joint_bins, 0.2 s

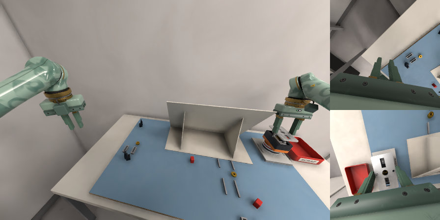R joints 105 59 -91 40 -144 138 126, 479 -604 153, -22 8 -97, 32 95 1, 57. L joints 98 41 -68 76 139 -142 -76, 577 298 209, 0 0 -100, 25 -97 0, 20. Torso joints 286. Base. Head -8 31. Camera 177 -13 495, 85 -12 -52, -14 -99 0

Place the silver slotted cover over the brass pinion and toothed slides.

127 127 129 126 128 127 130 108 128 128 128 128 128 128 128 47 128 128 128 128 128 128
